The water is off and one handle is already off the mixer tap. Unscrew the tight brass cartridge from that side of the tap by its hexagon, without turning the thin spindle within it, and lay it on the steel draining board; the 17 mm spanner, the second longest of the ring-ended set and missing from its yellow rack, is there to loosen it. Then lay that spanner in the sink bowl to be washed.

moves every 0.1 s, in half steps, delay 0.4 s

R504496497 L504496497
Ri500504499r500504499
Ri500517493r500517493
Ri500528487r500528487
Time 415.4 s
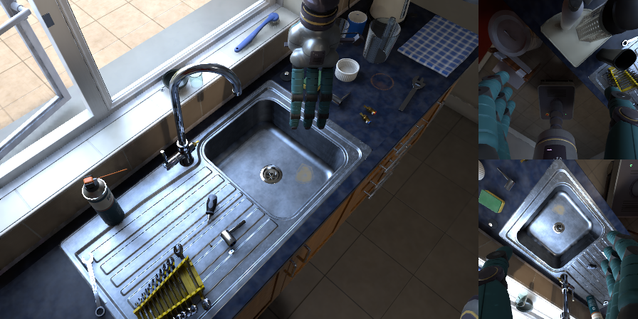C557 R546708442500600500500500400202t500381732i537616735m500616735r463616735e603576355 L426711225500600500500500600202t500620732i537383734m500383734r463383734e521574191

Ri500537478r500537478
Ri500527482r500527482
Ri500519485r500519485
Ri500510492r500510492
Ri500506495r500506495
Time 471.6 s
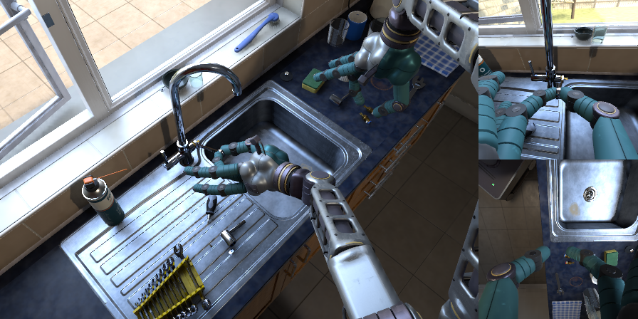C557 R593714432500600500430500571034t500467732i537663707m500530735r463664706e601602322 L489754411429541558565504576000t500515730i537375732m500491733r463376732e555657267

L513472487
L503442499t500485493i500501500m500526486
L484416519
L467404535
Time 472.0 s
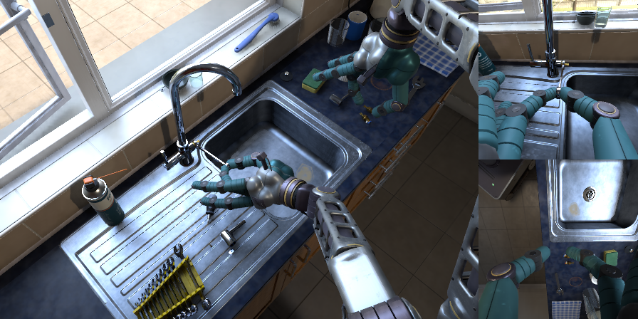C557 R592714432500600500430500571034t500467732i537663707m500530735r463664706e601602322 L491761408429541557564505577000t500515730i537375732m500491733r463376732e556659268

L458404544
L451410554
L445420560
L445438560
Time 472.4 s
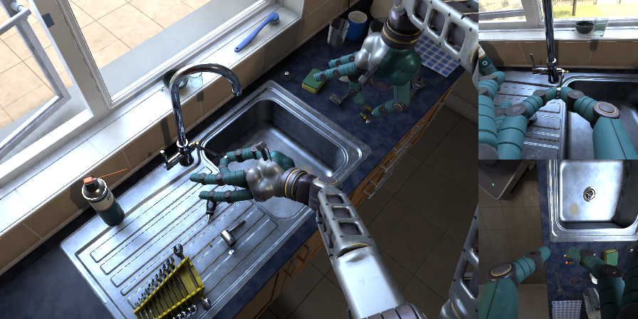C557 R593713432500600500430499571034t500467732i537663707m500530735r463664706e601602322 L490749410429543556564505577000t500515730i537376732m500491733r463376732e556654266

L449456557
L456468547
L474480525
L492488507
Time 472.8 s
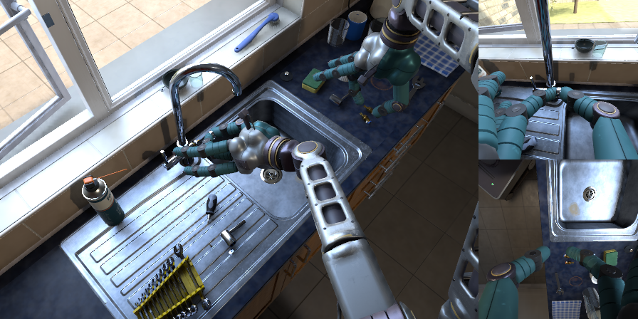C557 R592714432500600501430499571034t500467732i537663707m500530735r463664706e601602322 L477731423430545555563505577000t500515730i537376732m500491733r463376732e553662269

hold
hold
hold
L502502501
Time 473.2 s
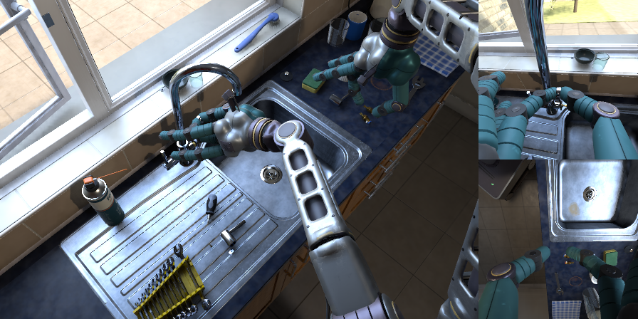C557 R592714432500600500430500571034t500467732i537663707m500530735r463664706e601602322 L470728430430545555564505577000t500515730i537376732m500491733r463376732e553672273

L501506503
L499510502
L501514498
L519518480
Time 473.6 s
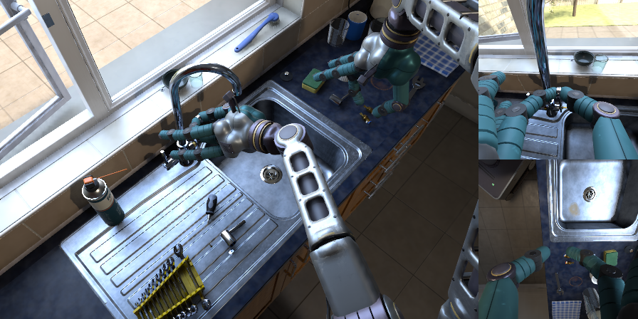C557 R592714432500600500430500571034t500467732i537663707m500530735r463664706e601602322 L470728430429543556564505577000t500515730i537376732m500491733r463376732e553672273

L539526457
L552538441
L560556434e514450485
L562572435e519468494
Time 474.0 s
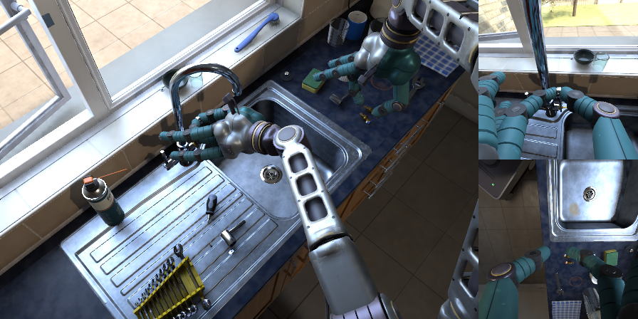C557 R592714432500600500430500571034t500467732i537663707m500530735r463664706e601602322 L471731430429543556564505577000t500515730i537376732m500491733r463376732e553672272

L556586441e516490504
L546596449
L537608458
L529596470
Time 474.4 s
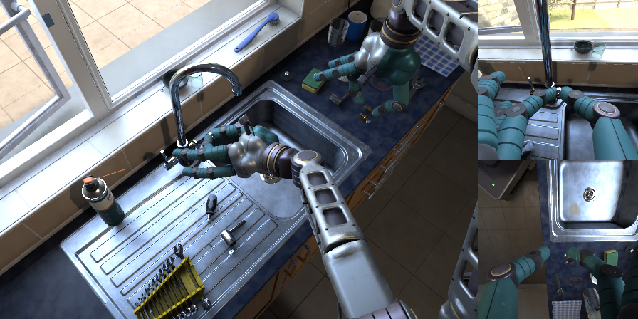C557 R592714432500600500430500571034t500467732i537663707m500530735r463664706e601602322 L481739419429540558565504576000t500516731i537376732m500491733r463376732e555659268

L517546479
L512498486
L512478486
L509462491
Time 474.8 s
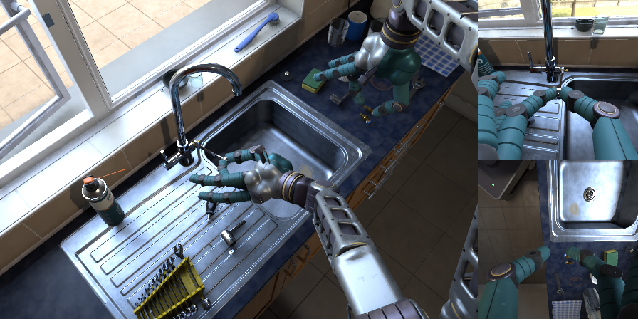C557 R592714432500600500430500571034t500467732i537663707m500530735r463664706e601602322 L491761409429541558564504576000t500516730i537376732m500491733r463376732e557659269

L494432508
L479410525
L463404538
L454406546
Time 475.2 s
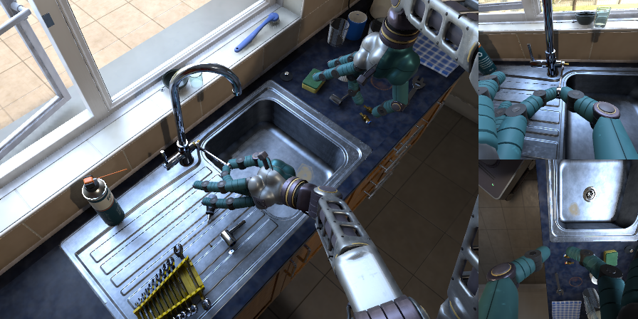C557 R592714432500600500430500571034t500467732i537663707m500530735r463664706e601602322 L492760407429542557564504577000t500516731i537376732m500491733r463376732e557657268

L447414556
L445428560
L444448557
L448460554
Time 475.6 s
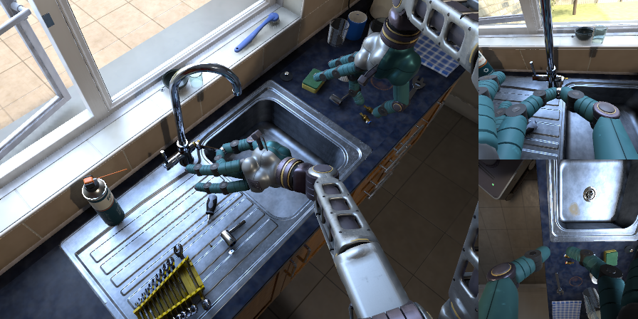C557 R592714432500600500430499571034t500467732i537663707m500530735r463664706e601602322 L485740415429544555563505577000t500516731i537376732m500491733r463376732e556654266

L461476541
L481492520
L495504506t500484493m500525487
L496510503
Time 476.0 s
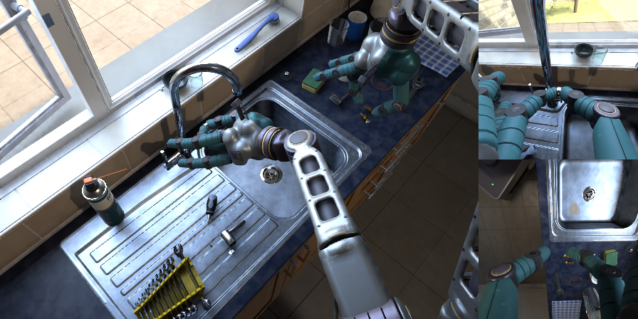C557 R592714432500600501430499571034t500467732i537663707m500530735r463664706e601602322 L474730426430546554563505577000t500516731i537376732m500491733r463376732e554664270

L510518489
L532524467
L548526448
L556542437
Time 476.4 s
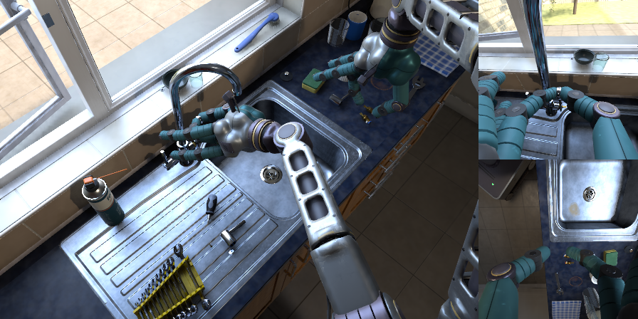C557 R592714432500600500430499571034t500467732i537663707m500530735r463664706e601602322 L470729430429544555564505577000t500516731i537376732m500491733r463376732e554673274

L560558434
L558574437
L551586443
L541598454e513524518
